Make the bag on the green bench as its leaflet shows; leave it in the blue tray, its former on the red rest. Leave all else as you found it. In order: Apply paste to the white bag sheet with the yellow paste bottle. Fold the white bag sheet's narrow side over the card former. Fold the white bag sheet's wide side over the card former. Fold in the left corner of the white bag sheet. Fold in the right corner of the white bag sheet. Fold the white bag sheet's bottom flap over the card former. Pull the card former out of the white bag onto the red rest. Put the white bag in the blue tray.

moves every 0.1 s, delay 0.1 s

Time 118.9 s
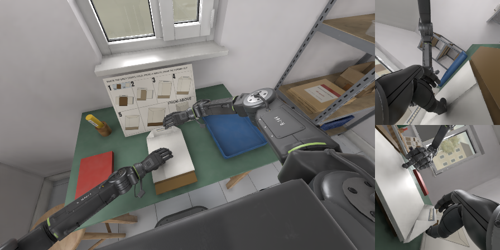C553 R477637353433574506434445450041t513512604i518565605m503566605r490566602l477568592e561569323 L477642312547572551434567466036t512483600i518435605m503434605r489434602l477432592e395601230

R499496478488515502500
R501502480487516503500
R502506483488515502500
R503506488491511502500
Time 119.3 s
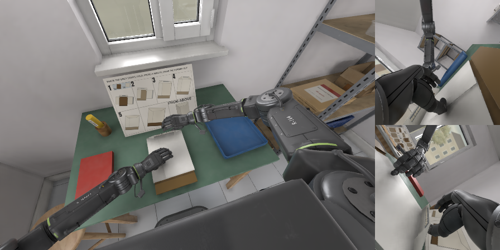C553 R477636347433574507428438468039t513514604i518565605m503566605r490566602l477568592e569571320 L477642312547572551434567466036t512483600i518435605m503434605r489434602l477432592e395601230

hold
hold
Rt500499500
hold
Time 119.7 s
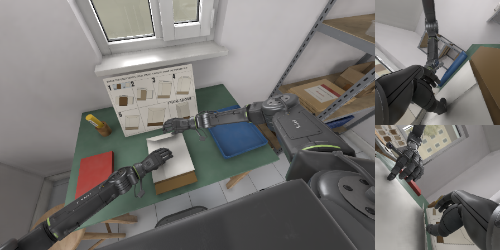C553 R477637345433573508427435477038t513515604i518565605m503566605r490566602l477568592e571572319 L476642312547572551434567466036t512483600i518435605m503434605r489434602l477432592e395601230

Rt500498500
hold
Rt500498500
Rt500498500
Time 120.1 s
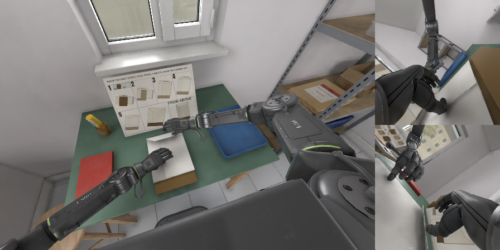C553 R477637345432573508427435477039t513514604i518565605m503566605r490566602l477568592e571572319 L476642312547572551434567466036t512483600i518435605m503434605r489434602l477432592e395601230

hold
Rt500498500
hold
hold
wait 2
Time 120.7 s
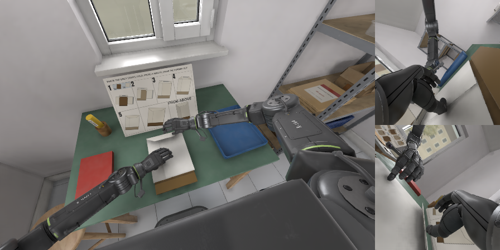C553 R477637345432573508427435477040t513513604i518565605m503566605r490566602l477568592e571572319 L476642312547572551434567466036t512483600i518435605m503434605r489434602l477432592e395601230

hold
hold
hold
Rt500498501
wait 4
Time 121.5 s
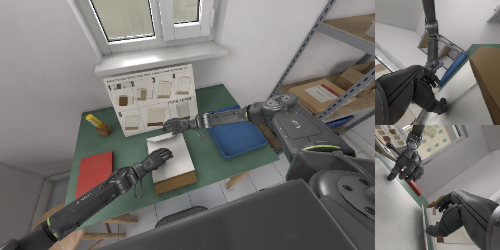C553 R477637345432573508427435477041t512512605i518565605m503566605r490566602l477568592e571572319 L476642312547572551434567466036t512483600i518435605m503434605r489434602l477432592e395601230

hold
Rt501500499
hold
hold
hold
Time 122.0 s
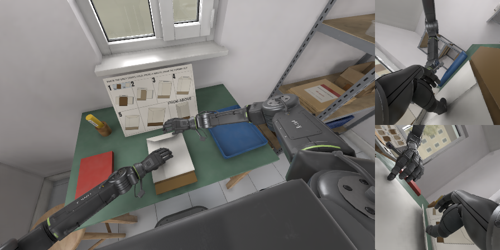C553 R477637345432573508427435477040t513513604i518565605m503566605r490566602l477568592e571572319 L476642312547572551434567466036t512483600i518435605m503434605r489434602l477432592e395601230

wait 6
Rt500500501
hold
hold
R501504497497503500500t500501500
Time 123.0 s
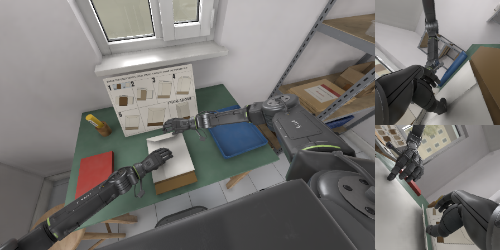C553 R477637345432573508427435477040t513513605i518565605m503566605r490566602l477568592e571572319 L476642312547572551434567466036t512483600i518435605m503434605r489434602l477432592e395601230

R502508494495507501500
R503513494493509501500
R503515495492510501500
R502512498t501499500
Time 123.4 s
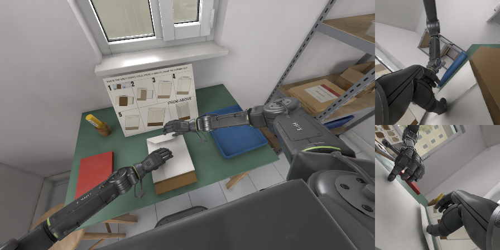C553 R478640343433573509426434487039t512514605i518565605m503566605r490566602l477568592e573576317 L476642312547572551434567466036t512483600i518435605m503434605r489434602l477432592e395601230

R500507498496505501500
R492504496t501497500
R482503494t502495500
R475502492500500500500t503493500
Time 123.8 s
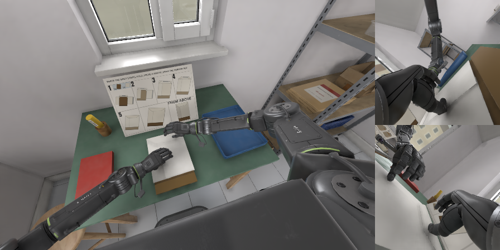C553 R476641343432573509426433493035t511518604i518565605m503566605r490566602l477568592e573578316 L476642312546572552434567466036t512483600i518435605m503434605r489434602l477432592e395601230

R472502490
R471502490t503492501
R470502490t503491501
R470502490t504491501 Lt503515501
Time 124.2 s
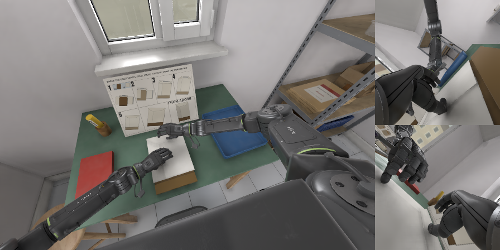C553 R468641340433573509426433492036t512517603i518565605m503566605r490566602l477568592e568580317 L476642312546572552434567466036t512483600i518435605m503434605r489434602l477432592e395601230

R473503490t504490501 Lt503516501
R487503495t504490502
R504504500t504489502
R518505505
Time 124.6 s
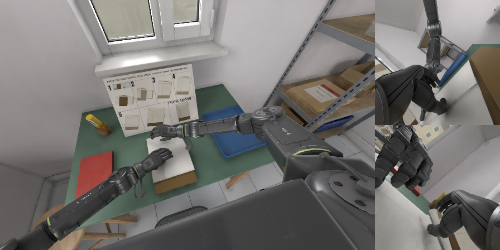C553 R463641339433573509426433492036t512517604i518565605m503566605r490566602l477568592e565582317 L476642312547572552434567466036t512483600i518435605m503434605r489434602l477432592e395601230

R524506507t504487501e511494500 Lt503515501
R521505506t502484501
Rt501482500
Rt499480500 Lt503516501
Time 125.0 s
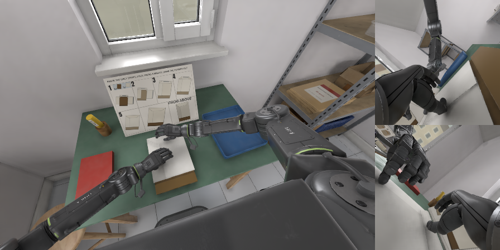C553 R469642340432573509427433492032t516521604i518565605m503566605r490566602l477568592e568580317 L476643312547572552434567466036t512483600i518435605m503434605r489434602l477432592e395601230

Rt498478500
Rt497476500 Lt503515501
Rt496475500 Lt503516501
Rt496474499 Lt503515501
Rt495473499 Lt503516501
Rt495472499 Lt503515501
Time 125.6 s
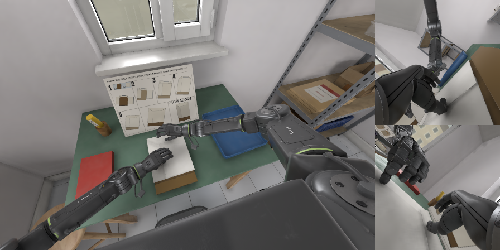C553 R469642341432573509427433493034t515519604i518565605m503566605r490566602l477568592e569580317 L477643312547572552434567466035t512483600i518435605m503434605r489434602l477432592e396601230

hold
Rt495473498 Lt503516501
hold
Rt494473497
Rt495475498
